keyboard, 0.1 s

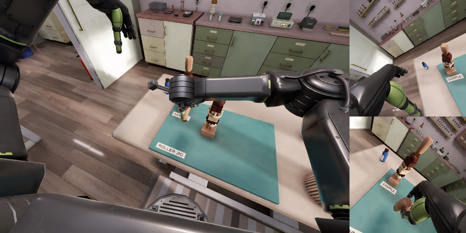R 46 408 365, 0 100 0, 39 0 92, 16, tips 15 25 124, 15 67 125, 7 45 63, -10 43 56, -22 42 51. L -163 173 465, 0 100 0, -16 0 -99, 96, tips 15 12 123, 21 -106 124, 4 -106 125, -13 -107 122, -28 -104 102. Camera 630, 0 78 63, 100 0 0

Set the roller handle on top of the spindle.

R> d10 r20 x15
